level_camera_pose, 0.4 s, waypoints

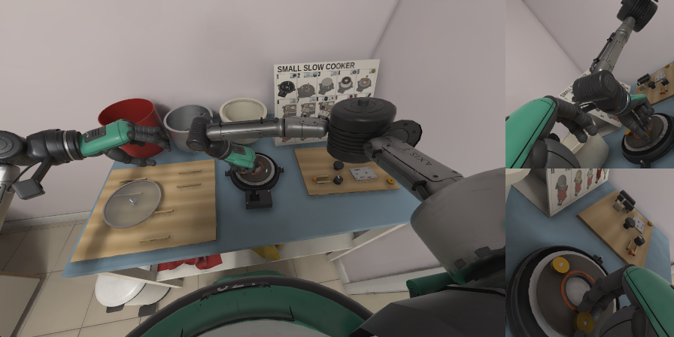R -27 461 354, 0 100 1, 97 0 24, 17, tips 15 31 124, 24 63 125, 7 63 125, -10 42 56, -22 42 51. L -236 314 290, 51 81 28, -72 58 -38, 46, tips 15 -16 125, 24 -77 125, 6 -77 125, -10 -40 66, -21 -39 60. Base. Head -9 48. Camera 511, 1 79 62, 100 -1 0
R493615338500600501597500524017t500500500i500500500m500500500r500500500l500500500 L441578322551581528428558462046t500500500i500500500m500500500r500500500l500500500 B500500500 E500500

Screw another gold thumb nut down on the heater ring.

R493615338500600500597500525016t500499500m500501501r500499501 Li500501500m500501500
